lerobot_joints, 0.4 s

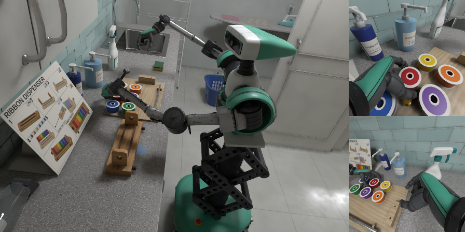R joints 67 73 -36 75 110 -74 10, 553 -412 1114, -1 64 -77, 100 1 0, 22, tips 15 21 125, 15 73 125, 6 43 74, -10 40 66, -21 39 60. L joints 77 3 -56 46 80 -55 13, 647 -112 954, -25 -51 -82, -90 45 0, 79, tips 15 0 124, 24 -93 125, 7 -93 126, -10 -40 66, -21 -39 59. Torso joints 250. Base. Camera 366 1059 1725, -3 -81 -59, -99 -5 13
{"right_j1.pos": 67.4, "right_j2.pos": 72.6, "right_j3.pos": -36.0, "right_j4.pos": 74.8, "right_j5.pos": 110.4, "right_j6.pos": -73.8, "right_j7.pos": 10.4, "right_grip.pos": 23, "right_thumb_x.pos": 15.3, "right_thumb_y.pos": 20.6, "right_thumb_z.pos": 124.7, "right_index_x.pos": 15.1, "right_index_y.pos": 72.7, "right_index_z.pos": 125.2, "right_middle_x.pos": 6.1, "right_middle_y.pos": 43.2, "right_middle_z.pos": 74.1, "right_ring_x.pos": -9.7, "right_ring_y.pos": 40.1, "right_ring_z.pos": 65.8, "right_little_x.pos": -21.0, "right_little_y.pos": 39.1, "right_little_z.pos": 59.8, "left_j1.pos": 76.6, "left_j2.pos": 3.1, "left_j3.pos": -56.3, "left_j4.pos": 46.2, "left_j5.pos": 79.7, "left_j6.pos": -54.9, "left_j7.pos": 12.9, "left_grip.pos": 82, "left_thumb_x.pos": 15.0, "left_thumb_y.pos": 0.1, "left_thumb_z.pos": 124.4, "left_index_x.pos": 23.7, "left_index_y.pos": -93.4, "left_index_z.pos": 125.4, "left_middle_x.pos": 6.8, "left_middle_y.pos": -93.4, "left_middle_z.pos": 125.5, "left_ring_x.pos": -9.6, "left_ring_y.pos": -40.1, "left_ring_z.pos": 66.1, "left_little_x.pos": -21.5, "left_little_y.pos": -39.4, "left_little_z.pos": 59.3, "t1.pos": 249.6, "forward.pos": 0.0, "left.pos": 0.0, "turn_left.pos": 0.0}

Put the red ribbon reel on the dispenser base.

{"right_j1.pos": 67.4, "right_j2.pos": 72.6, "right_j3.pos": -36.0, "right_j4.pos": 74.8, "right_j5.pos": 110.4, "right_j6.pos": -73.8, "right_j7.pos": 10.4, "right_grip.pos": 23, "right_thumb_x.pos": 15.0, "right_thumb_y.pos": 20.0, "right_thumb_z.pos": 124.3, "right_index_x.pos": 15.4, "right_index_y.pos": 72.4, "right_index_z.pos": 125.2, "right_middle_x.pos": 6.1, "right_middle_y.pos": 43.3, "right_middle_z.pos": 74.3, "right_ring_x.pos": -9.7, "right_ring_y.pos": 40.2, "right_ring_z.pos": 65.9, "right_little_x.pos": -20.7, "right_little_y.pos": 39.0, "right_little_z.pos": 59.8, "left_j1.pos": 76.6, "left_j2.pos": 3.1, "left_j3.pos": -56.3, "left_j4.pos": 46.2, "left_j5.pos": 79.6, "left_j6.pos": -54.9, "left_j7.pos": 13.0, "left_grip.pos": 61, "left_thumb_x.pos": 15.1, "left_thumb_y.pos": -11.6, "left_thumb_z.pos": 124.4, "left_index_x.pos": 23.6, "left_index_y.pos": -85.3, "left_index_z.pos": 125.4, "left_middle_x.pos": 6.0, "left_middle_y.pos": -85.4, "left_middle_z.pos": 125.0, "left_ring_x.pos": -9.8, "left_ring_y.pos": -39.9, "left_ring_z.pos": 65.4, "left_little_x.pos": -20.9, "left_little_y.pos": -39.5, "left_little_z.pos": 58.4, "t1.pos": 249.5, "forward.pos": 0.0, "left.pos": 0.1, "turn_left.pos": 0.0}
